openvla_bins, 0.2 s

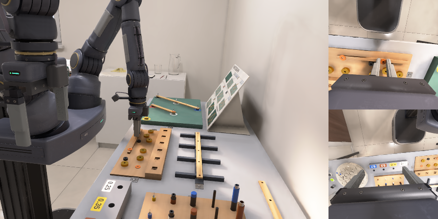R -222 29 443, -4 95 31, 13 -31 94, 110. L -111 94 977, -4 95 32, 11 -31 94, 17. Base. Camera 430, 4 -95 -31

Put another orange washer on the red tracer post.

128 128 128 128 128 128 255 129 107 126 128 128 128 0 128 128 128
